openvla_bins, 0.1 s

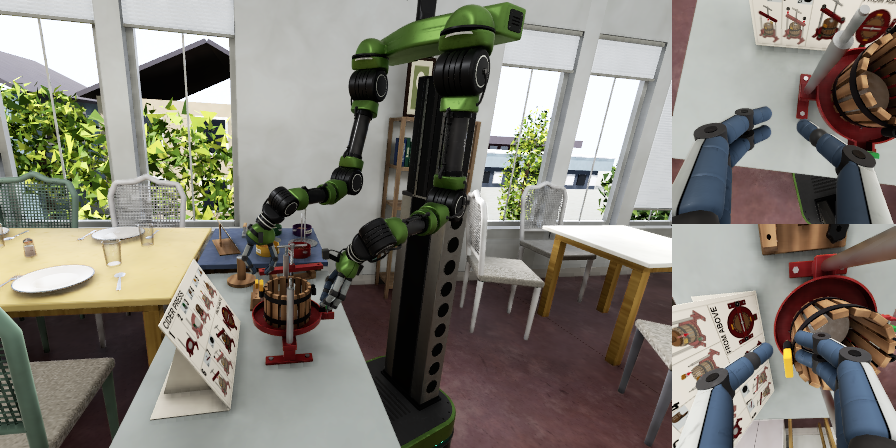R -245 147 1089, -5 98 21, 98 0 22, 24, tips 0 -21 146, 12 20 147, -12 19 146. L -27 207 915, -51 85 8, -22 -22 95, 27, tips 0 23 145, 12 -22 147, -12 -21 146. Base. Camera 1386, 5 -96 -27

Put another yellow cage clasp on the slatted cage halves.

123 131 146 127 126 133 48 128 128 128 128 128 128 128 128 128 128 128 128 128 128 128 56 128 128 128 128 128 128 128 128 128 128 128 128
